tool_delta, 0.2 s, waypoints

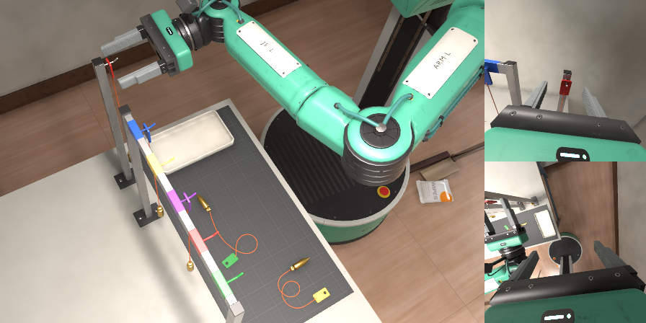R -146 592 799, 0 100 0, -42 0 91, 110. L -167 718 579, -87 12 -48, -49 0 87, 70. Camera 1123, 6 87 48, 100 -7 0

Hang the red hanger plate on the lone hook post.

R500499500500500500500 L500500501500500500500
